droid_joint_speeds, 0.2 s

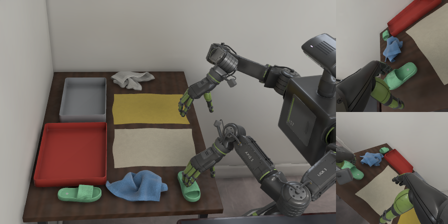R joints 101 43 -71 114 -107 98 -113, 470 -145 1004, 0 0 -100, 100 0 0, 96, tips 15 -12 123, 21 106 124, 4 106 125, -13 107 122, -28 104 102. L joints 77 27 -72 105 46 -93 69, 522 64 859, -1 0 -100, -100 0 1, 92, tips 15 7 124, 21 -100 125, 4 -101 125, -12 -101 122, -28 -100 105. Torso joints 286. Base. Camera 1019 1139 1935, -26 -79 -56, -96 28 6

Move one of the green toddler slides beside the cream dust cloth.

[0.00, 0.00, 0.00, 0.00, 0.00, 0.00, 0.00, 0.00, 0.000, 0.000, 0.000, 0.000, 0.000, 0.000, 0.000, 0.000, 0.000, 0.000, 0.000, 0.000, 0.000, 0.000, 0.000, 0.00, 0.00, 0.00, -0.06, 0.01, 0.05, -0.06, 0.05, 0.000, -0.005, 0.000, 0.000, 0.000, 0.000, 0.000, 0.000, 0.000, 0.000, 0.000, 0.000, 0.000, 0.000, 0.000, 0.000, 0.000, 0.000, 0.00]
